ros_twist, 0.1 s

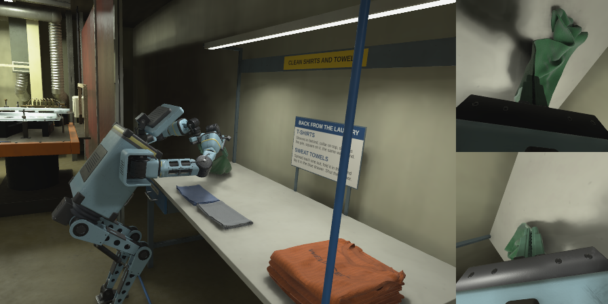R 701 -80 976, 57 12 -81, -56 -67 -49, 3. L 625 125 957, 31 -13 -94, 95 1 31, 2. Base. Camera -325 -1834 1404, 50 84 -20, 86 -50 6

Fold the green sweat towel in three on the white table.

right_twist: {linear: {x: -0.057, y: -0.034, z: 0.056}, angular: {x: 0.26, y: 0.13, z: -0.43}}
right_gripper: {position: 0.006}
left_twist: {linear: {x: -0.001, y: -0.004, z: 0.068}, angular: {x: -0.04, y: -0.15, z: -0.02}}
left_gripper: {position: 0.000}
cmd_vel: {linear: {x: 0.000, y: 0.000}, angular: {z: 0.00}}
